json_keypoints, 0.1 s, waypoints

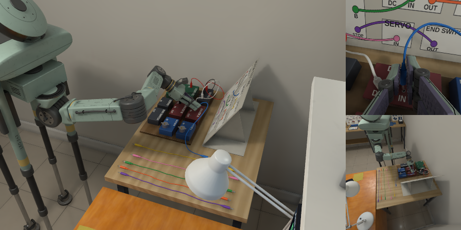R 615 517 83, 74 29 -61, 38 -92 2, 9. Base. Camera 1243 -664 1059, -43 66 -61, 84 54 0
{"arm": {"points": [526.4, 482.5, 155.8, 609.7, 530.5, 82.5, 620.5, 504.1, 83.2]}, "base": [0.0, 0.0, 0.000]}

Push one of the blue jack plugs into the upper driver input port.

{"arm": {"points": [519.4, 480.1, 156.4, 603.7, 523.3, 82.0, 611.1, 504.7, 82.3]}, "base": [0.1, 0.0, 0.000]}
